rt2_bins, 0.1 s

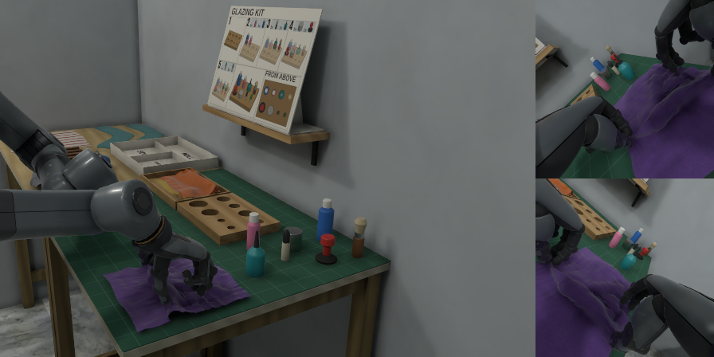R 385 -386 48, 0 0 -100, 100 6 0, 49, tips 17 14 124, 27 80 124, 6 80 125, -13 41 67. L 387 -213 34, -2 2 -100, -99 14 2, 0, tips 16 -43 124, 24 -57 124, 6 -55 126, -14 -43 56. Base. Camera 49 -1109 531, 55 77 -32, 82 -57 5

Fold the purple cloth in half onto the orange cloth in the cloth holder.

0 124 128 125 128 128 128 124 128 128 128 128 128 128 128 128 128 128 128 128 128 128 128 128 128 128 255 128 128 128 128 128 128 128 128 128 128 128 128 128 128 128
